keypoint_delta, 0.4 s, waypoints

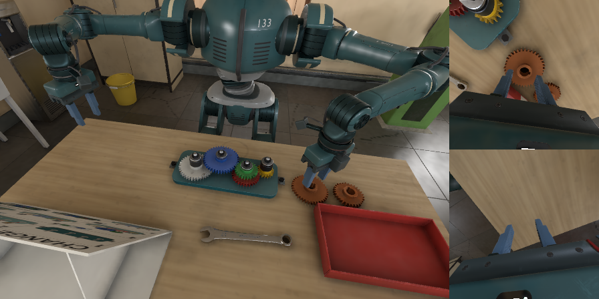R -387 382 525, 0 100 1, -40 1 -92, 46. L 252 449 362, 0 100 0, 88 0 47, 46. Base. Camera 502, 2 69 72, 100 -3 0

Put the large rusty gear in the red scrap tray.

R500500500 L501530500 B500500500
